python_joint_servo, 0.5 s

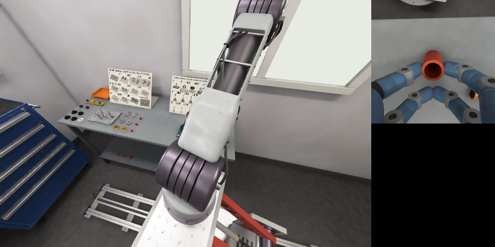R joints 96 49 128 -1 2 -106, 153 -404 848, 0 -1 -100, 98 17 0, 22, tips 19 -19 146, 18 19 146, -18 5 146, -18 -6 146. Torso joints 545. Base. Camera 160 117 1518, 28 -63 -72, -91 -41 0
arm.servo_j([1.680, 0.858, 2.238, -0.010, 0.036, -1.844])
arm.gripper.move(0.022)
arm.move_thumb(0.019, -0.019, 0.146)
arm.move_index(0.018, 0.019, 0.146)
arm.move_middle(-0.018, 0.005, 0.146)
arm.move_ring(-0.018, -0.006, 0.146)
torso.move(0.545)
base.move(0.000, 0.000, 0.000)

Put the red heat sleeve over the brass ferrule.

arm.servo_j([1.676, 0.816, 2.252, -0.009, 0.064, -1.841])
arm.gripper.move(0.007)
arm.move_thumb(0.019, -0.010, 0.142)
arm.move_index(0.018, 0.006, 0.141)
arm.move_middle(-0.018, -0.010, 0.139)
arm.move_ring(-0.018, 0.009, 0.139)
